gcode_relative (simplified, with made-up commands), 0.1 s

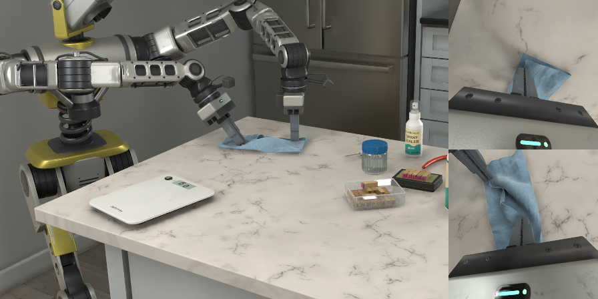R 441 270 933, 46 38 -80, 64 -77 0, 2. L 499 401 932, 0 0 -100, 80 -60 0, 2. Camera 2022 -611 1523, -84 44 -32, 48 87 -5

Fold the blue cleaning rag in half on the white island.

T1 G91 G1 X-0.5 Y-0.8 Z5.0 A0.1 B-0.1 C0.7 S3.7
T2 G91 G1 X1.1 Y-1.0 Z4.2 A0.0 B-0.1 C-0.5 S3.0
